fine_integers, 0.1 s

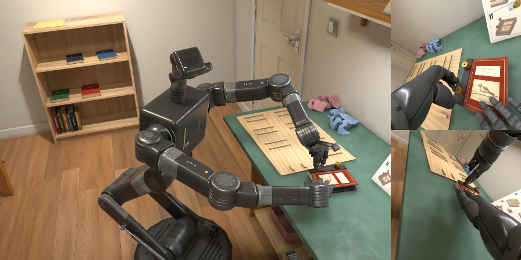R 613 13 -6, -1 23 -97, -10 97 23, 30, tips 55 104 74, 27 144 97, 4 154 102, -18 145 97, -40 123 85. L 587 175 58, 0 0 -100, -24 -97 0, 11, tips 15 -31 124, 24 -58 125, 6 -55 125, -10 -40 64, -21 -39 58. Base. Camera 758 -1066 955, -44 74 -51, 88 48 -6
61285,1340,-613,1509,-31134,-3670,2991,5502,10379,7440,2676,14381,9665,441,15357,10180,-1772,14509,9733,-3986,12280,8509,58688,17488,5837,-31169,3738,18,1090,1476,-3076,12360,2425,-5812,12530,586,-5519,12455,-989,-4038,6360,-2096,-3921,5768,0,0,0

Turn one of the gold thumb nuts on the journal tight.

61186,1021,-1738,1541,-31146,-2716,1467,5588,10418,7456,2670,14391,9649,525,13025,12156,-1758,14491,9732,-3995,12276,8514,58769,17547,5834,-30898,5574,30,0,1727,-5517,11514,2131,-4415,12034,583,-4423,11957,-992,-4043,6151,-2044,-3920,5607,1,0,0
